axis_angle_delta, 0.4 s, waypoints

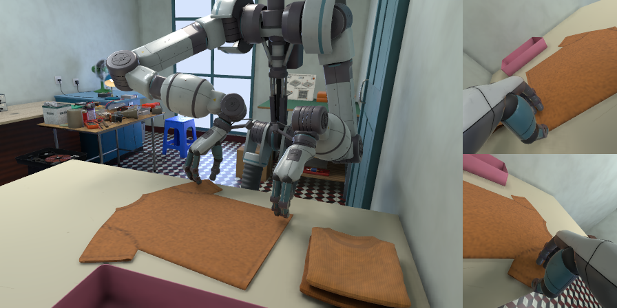R 435 -38 853, 0 -1 -100, 88 -47 0, 34, tips 21 31 153, 30 85 155, 6 85 154. L 483 262 855, 0 0 -100, -100 -8 0, 34, tips 21 -31 153, 30 -85 155, 6 -85 154. Base. Camera 1207 520 1245, -82 -49 -31, -52 85 3

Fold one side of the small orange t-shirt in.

right position: 0.0 0.0 -0.3; rotation: 0.70 -0.55 0.46 0.1; gripper: 3.4; thumb: 0.0 0.0 0.0; index: 0.0 0.0 0.0; middle: 0.0 0.0 0.0
left position: 0.0 0.0 -0.2; rotation: 0.25 -0.97 0.02 0.1; thumb: 0.0 0.0 0.0; index: 0.0 0.0 0.0; middle: 0.0 0.0 0.0
base: 0.0 0.0 0.0
